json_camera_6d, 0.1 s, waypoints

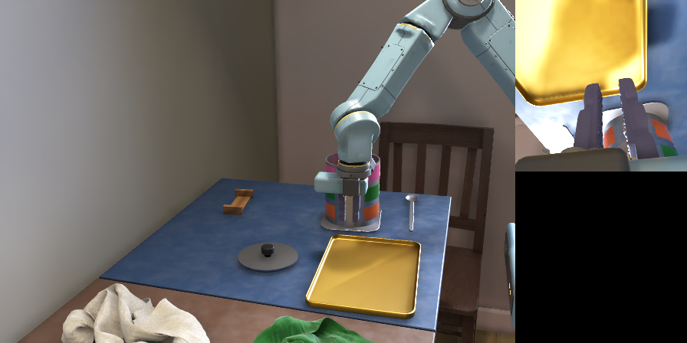R 198 92 1182, 3 95 32, -96 -6 28, 15. Camera 566, -4 -95 -32
{"arm": {"position": [0.198, 0.092, 1.182], "rotation": [-0.286, 0.313, -0.906, -0.958, -0.061, 0.281], "gripper": 0.015}}

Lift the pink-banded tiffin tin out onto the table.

{"arm": {"position": [0.241, 0.043, 1.208], "rotation": [-0.292, 0.315, -0.903, -0.955, -0.055, 0.290], "gripper": 0.015}}
